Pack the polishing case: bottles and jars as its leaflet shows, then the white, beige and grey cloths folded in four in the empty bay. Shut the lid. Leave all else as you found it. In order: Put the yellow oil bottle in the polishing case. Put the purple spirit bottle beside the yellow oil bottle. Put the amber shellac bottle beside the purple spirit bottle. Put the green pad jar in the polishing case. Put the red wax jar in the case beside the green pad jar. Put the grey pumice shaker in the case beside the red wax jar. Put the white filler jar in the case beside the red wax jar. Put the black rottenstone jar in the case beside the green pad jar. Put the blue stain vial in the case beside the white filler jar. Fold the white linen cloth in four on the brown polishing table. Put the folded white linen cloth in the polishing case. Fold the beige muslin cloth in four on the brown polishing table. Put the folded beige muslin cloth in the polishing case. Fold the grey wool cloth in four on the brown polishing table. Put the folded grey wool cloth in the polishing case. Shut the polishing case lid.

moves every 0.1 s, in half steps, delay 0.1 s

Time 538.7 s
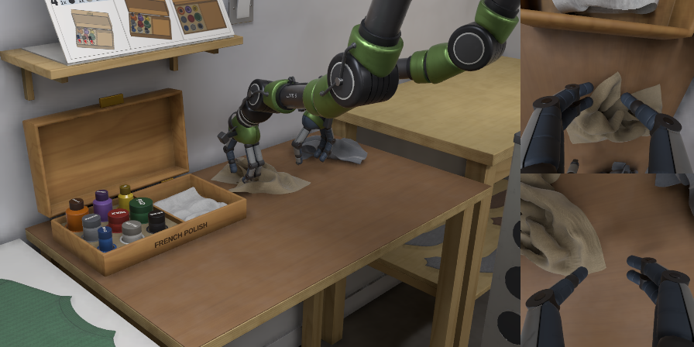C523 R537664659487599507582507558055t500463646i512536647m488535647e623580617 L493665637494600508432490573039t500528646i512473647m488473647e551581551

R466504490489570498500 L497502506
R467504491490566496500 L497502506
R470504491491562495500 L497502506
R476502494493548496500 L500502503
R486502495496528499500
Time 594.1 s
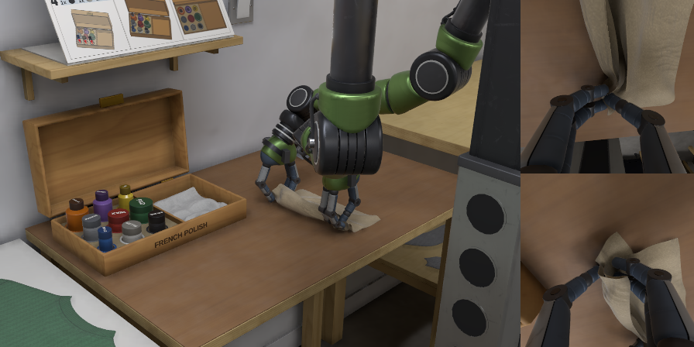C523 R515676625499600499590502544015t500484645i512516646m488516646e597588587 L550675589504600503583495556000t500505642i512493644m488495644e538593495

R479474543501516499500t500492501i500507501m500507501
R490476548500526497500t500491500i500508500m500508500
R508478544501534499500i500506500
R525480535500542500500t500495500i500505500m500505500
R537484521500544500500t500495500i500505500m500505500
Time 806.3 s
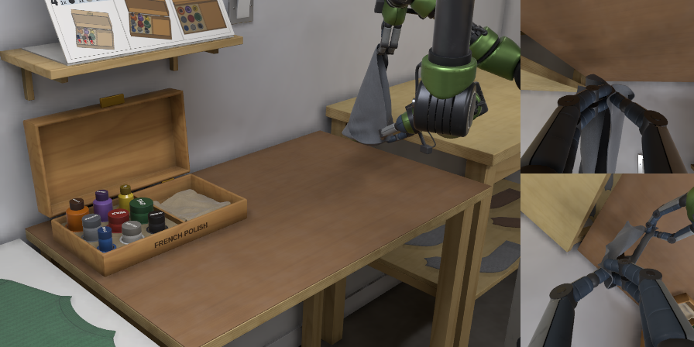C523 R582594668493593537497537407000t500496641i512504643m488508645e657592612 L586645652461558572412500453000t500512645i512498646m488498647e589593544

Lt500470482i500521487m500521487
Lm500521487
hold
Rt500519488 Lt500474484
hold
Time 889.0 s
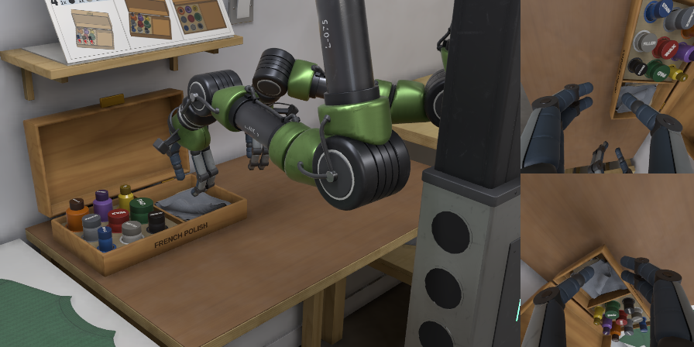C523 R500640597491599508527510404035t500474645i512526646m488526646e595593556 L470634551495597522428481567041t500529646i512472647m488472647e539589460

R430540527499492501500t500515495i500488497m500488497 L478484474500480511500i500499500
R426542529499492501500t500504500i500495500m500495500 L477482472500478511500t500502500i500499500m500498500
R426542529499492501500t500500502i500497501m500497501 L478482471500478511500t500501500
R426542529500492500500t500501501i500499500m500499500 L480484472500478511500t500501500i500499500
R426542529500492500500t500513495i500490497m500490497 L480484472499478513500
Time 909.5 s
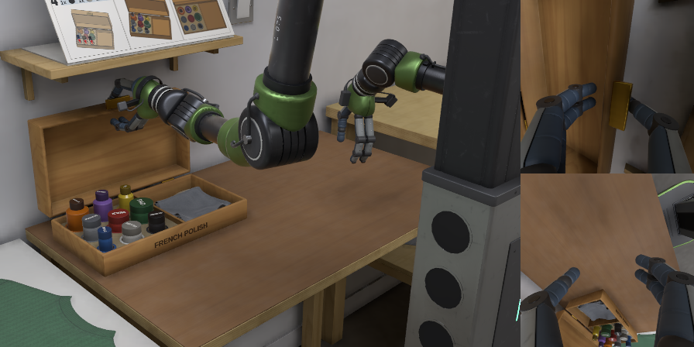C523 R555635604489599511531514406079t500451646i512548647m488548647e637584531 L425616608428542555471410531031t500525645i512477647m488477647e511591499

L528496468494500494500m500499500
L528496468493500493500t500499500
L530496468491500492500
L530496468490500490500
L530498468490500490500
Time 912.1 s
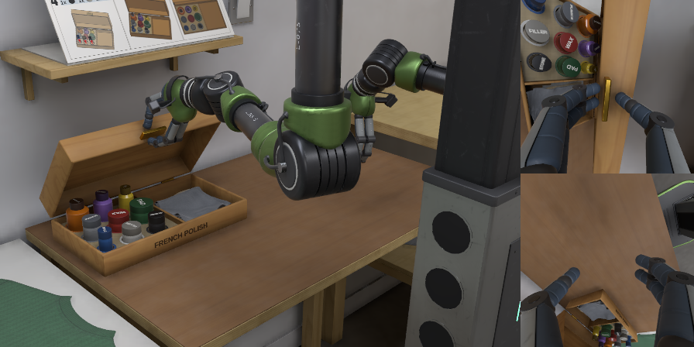C523 R555635604489599511531514406079t500451646i512548647m488548647e637584531 L448620584443572539450432553021t500520646i512482647m488481647e525593474

L503502494t500499500
L507504490t500498500i500501500m500502500
L512508487
L515510484501500501500t500498499i500502499m500502499
L518514481t500499500i500501500
L521518478503500503500t500499500i500501500
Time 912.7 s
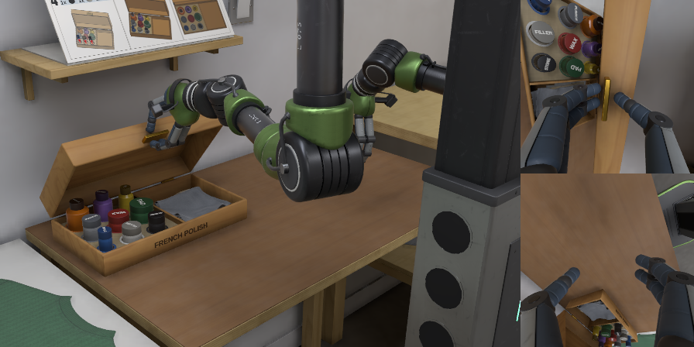C523 R555635604489599511531514406079t500451646i512548647m488548647e637584531 L450622582443572539450431552018t500518645i512483647m488483647e525593472

L523522475503500503500m500501500
L525526474504500504500
L526530473506500506500
L526534473507500507500
L526536473507500507500
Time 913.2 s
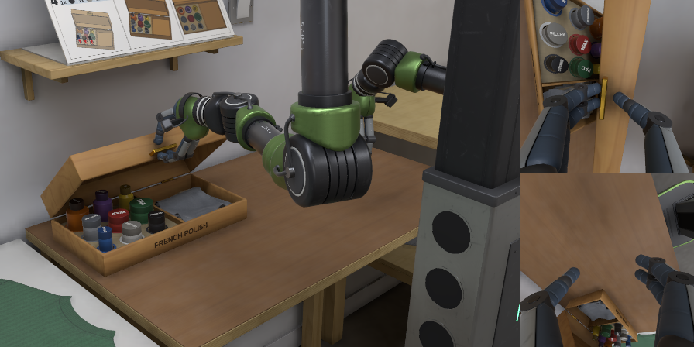C523 R555635604489599511531514406079t500451646i512548647m488548647e637584531 L455627577441569541452428550017t500517646i512483647m488483647e527592466

L526538473507500507500t500499500i500502500
L523540473507500507500
L523542475509500508500m500502500
L522544477509500508500i500502499
L522544477510500510500
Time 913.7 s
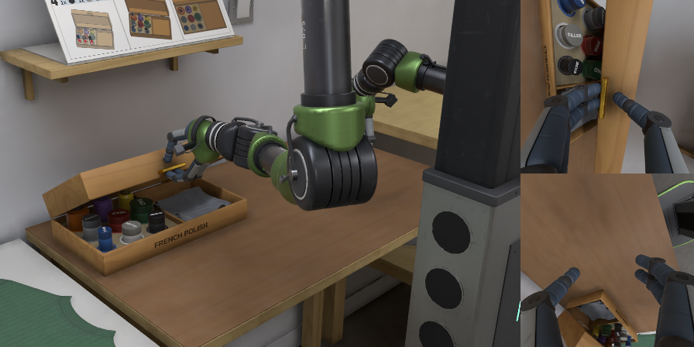C523 R555635604489599511531514406079t500451646i512548647m488548647e637584531 L460635571437563545456423546016t500516646i512483647m488484647e528590460

L519544480510500510500i500502499
L519546480512500511500
L518546484512502511500i500502499
L517544485512502511500
L515542487510500510500
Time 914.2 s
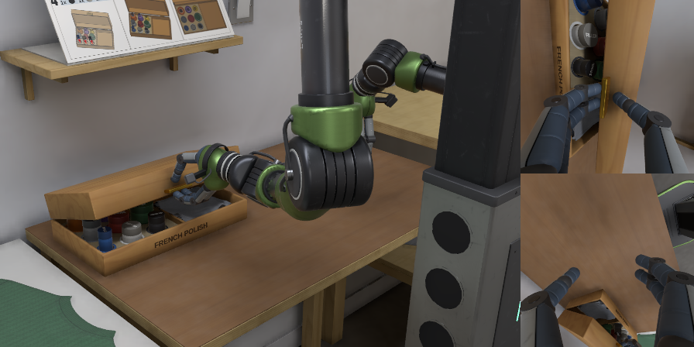C523 R555635604489599511531514406079t500451646i512548647m488548647e637584531 L463645568432555550462417540015t500516646i512484647m488484647e527590458

L514542486509500508500
L511542488507500507500
L510542490506500506500
L508538491506500506500i500503499
L508536491
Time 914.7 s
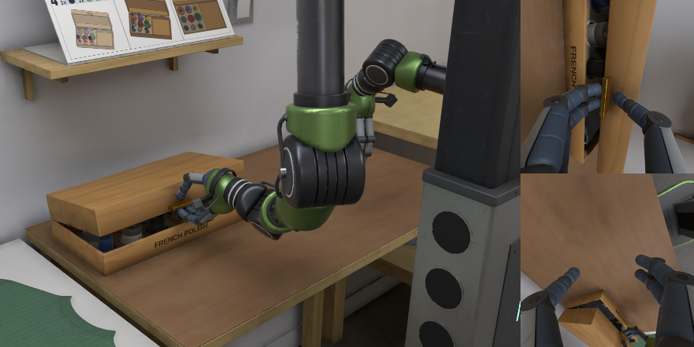C523 R555635604489599511531514406079t500451646i512548647m488548647e637584531 L466654565430548553467412535015t500516646i512484647m488484647e525591462

L505532491504500504500
L506530494
L504526496503500503500
L504524496503500503500
L503520497m500500499
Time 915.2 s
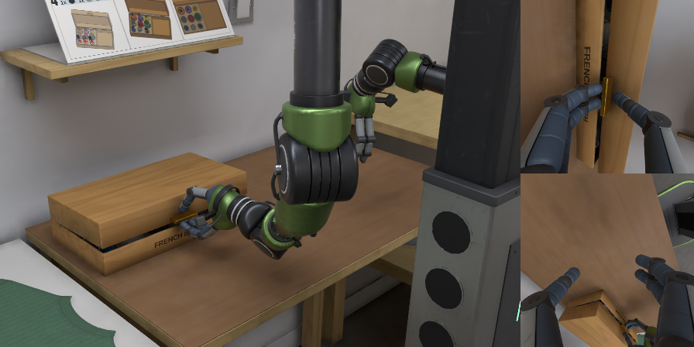C523 R555635604489599511531514406079t500451646i512548647m488548647e637584531 L467660564428544554469411532015t500516646i512484646m488484647e524592467

L503516497503500503500
L503514497
L501510499m500501500
L501510499
L501508499i500500501
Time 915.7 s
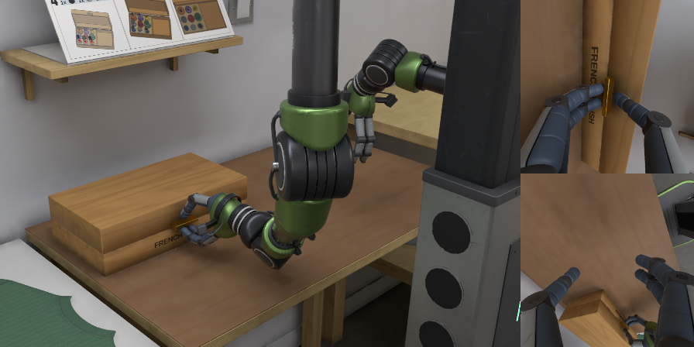C523 R555635604489599511531514406079t500451646i512548647m488548647e637584531 L467664564428542555471410531014t500516646i512486646m488484646e523592470

Li500498501
hold
hold
hold
Rt500497500i500503500m500503500 L508498491t500503500i500497500m500497500
Rt500495500i500505500m500505500 L515496481499500499500t500504500i500496500m500496500
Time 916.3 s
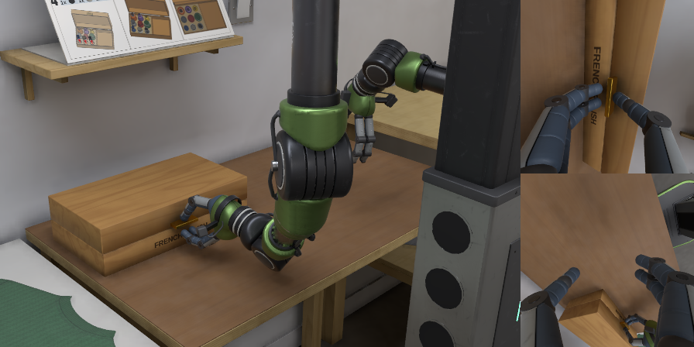C523 R555635604489599511531514406080t500451646i512548647m488548647e637584531 L467665564428542555471410531015t500516646i512485647m488485646e523593471

Rt500495500i500505500 L522494474497500497500t500506500i500494500m500494500
Rt500496500i500504500m500504500 L523490473496500496500t500503500i500496500m500496500
Rt500496500i500504500m500504500 L521488475496500496500t500506500i500494500m500494500
Rt500495500i500505500m500505500 L515484478494500494500t500504500i500496500m500496500
Rt500495499i500505499m500505499 L508484483494500494500t500507500i500493500m500493500
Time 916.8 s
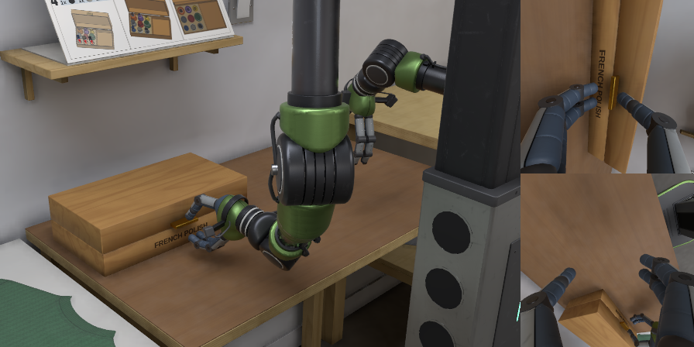C523 R555635604489599511531514406093t500444646i512554647m488554647e637584531 L471663559429545553468411533029t500524646i512477647m488477646e523592465

Rt500495499i500505499m500505499 L505482486496500493500t500503500i500497500m500496500
Rt500496500i500504500m500505500 L504482487496500493500t500507500i500493500m500493500
Rt500496500i500504500m500504500 L503480489493500493500t500503500i500496500m500497500
Rt500496500i500504500m500504500 L503480489493500493500t500507500i500493500m500493500
Rt500496500i500504500m500503500 L503480489494500494500t500503500i500497500m500497500
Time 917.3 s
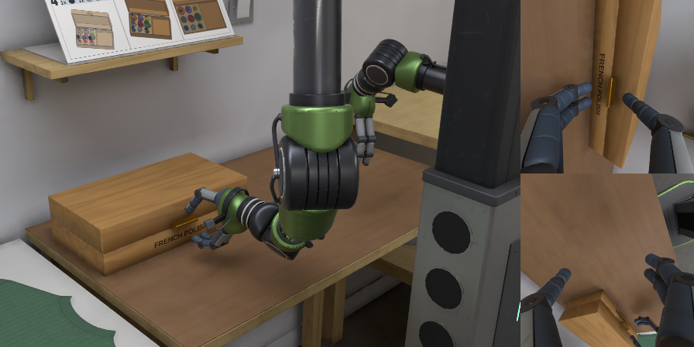C523 R555635604489599511531514406107t500437645i512561647m488561647e637584531 L472660556431551551464414537044t500531646i512470647m488470647e523590457

Rt500496500i500504500m500504500 L503480489494500494500t500507500i500493500m500493500
Rt500497500i500504500m500504500 L503480489494500494500t500503500i500497500m500497500
Rt500496500i500504500m500505500 L503480489494500494500t500508500i500492500m500492500
Ri500503500 L501480490494500494500t500503500i500496500m500496500
Rt500495500i500504500m500504500 L501480490493500493500t500508500i500492500m500492500
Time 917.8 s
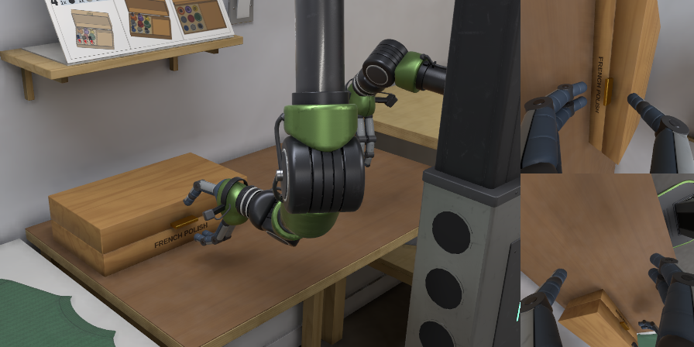C523 R555635604489599511531514406120t500431645i512568647m488568647e637584531 L473656554434557549460418541060t500539646i512462647m488462647e524588451

Rm500503500 L500478489493500493500t500504500i500496500m500496500
Rt500495500i500505500m500504500 L500478489493500493500t500508500i500492500m500492500
Ri500503500 L500478489494500494500t500504500i500496500m500496500
L500476489494500494500t500507500i500492500m500492500
L498476487494500494500t500504500i500496500m500496500
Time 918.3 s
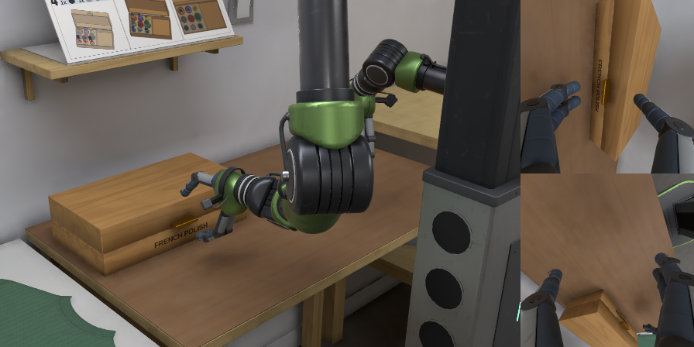C523 R555635604489599511531514406126t500425645i512574646m488574647e637584531 L473651552436562546456422545077t500547646i512454647m488454647e526586446

L497474486493500493500t500507500i500493500m500493500
L497474486493500493500
L497474486493500493500t500507500i500493500m500493500
L495474487494500494500
L495476487494500494500t500507500i500493500m500493500
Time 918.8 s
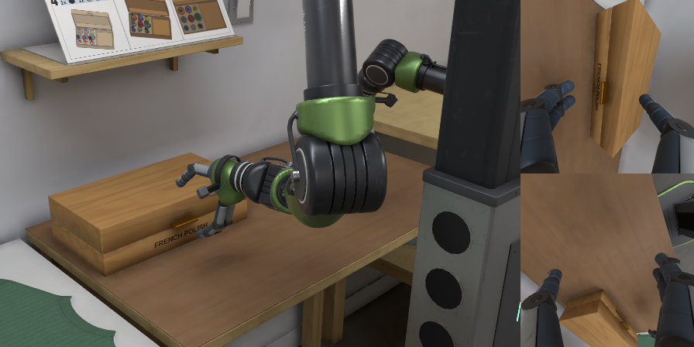C523 R555635604489599511531514406126t500424645i512574646m488574647e637584531 L472646549440567543453427549095t500557646i512445647m488445647e528583441

L495476487493500493500
L495476487493500493500t500506500i500493500m500493500
L498474487493500493500t500505499i500495499
L497474486494500494500t500506499i500494499m500494499
L495474487494500494500t500505500i500495500m500495500
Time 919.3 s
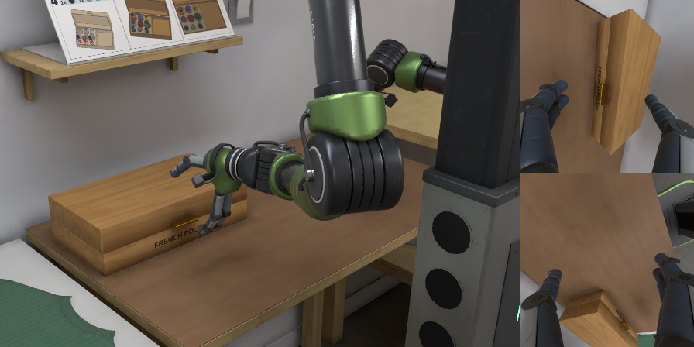C523 R555635604489599511531514406126t500424645i512574646m488574647e637584531 L472641546443572539449432552112t500565646i512436647m488436647e532581438

L495476487493500493500t500506500i500494500m500494500
L495476487493500493500t500503500i500497500m500497500
L495476487493500493500t500505500i500495500m500495500
L497476489494500494500t500504500
L498482493
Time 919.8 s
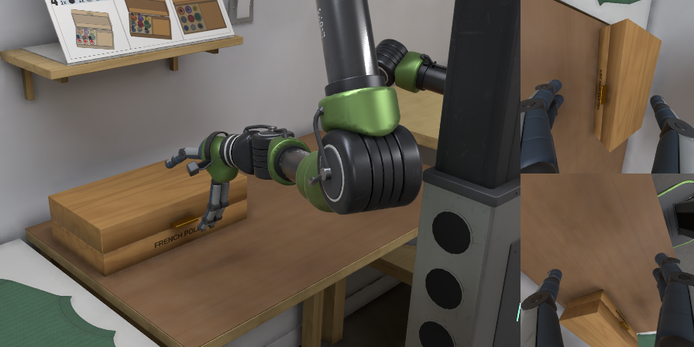C523 R555635604489599511531514406126t500424645i512574646m488574647e637584531 L471636543447577535446437556126t500573645i512427647m488428647e537580436

hold
hold
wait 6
L499500501
hold
hold
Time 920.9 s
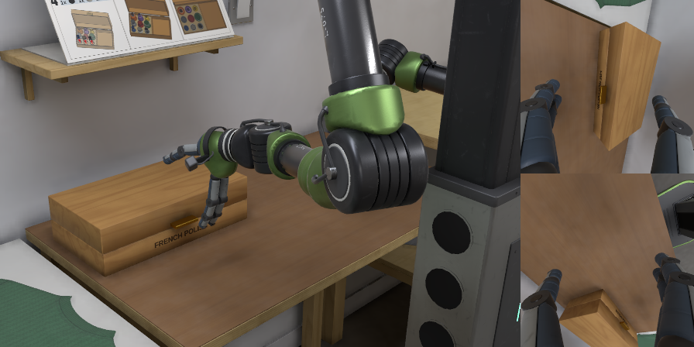C523 R555635604489599511531514406126t500424645i512574646m488574647e637584531 L471635542447578534445438556126t500575645i512426647m488426647e538579435

hold
hold
hold
hold
hold
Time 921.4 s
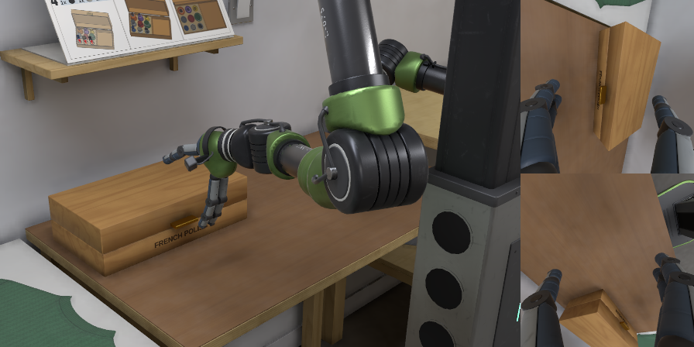C523 R555635604489599511531514406126t500424645i512574646m488574647e637584531 L470635543447578534445438556126t500575645i512426647m488426647e538579436

hold
hold
hold
hold
hold
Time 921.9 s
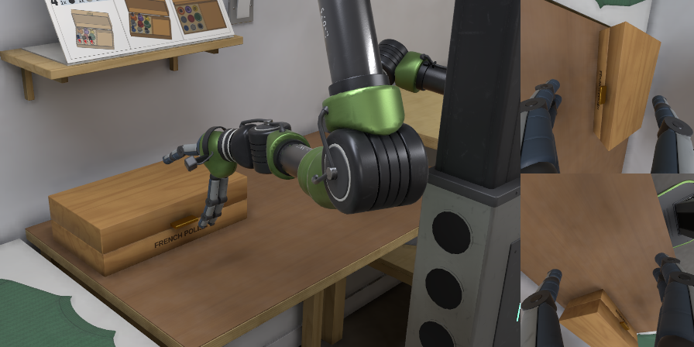C523 R555635604489599511531514406126t500424645i512574646m488574647e637584531 L470635543447578534445438556126t500575645i512426647m488426647e538579436

done
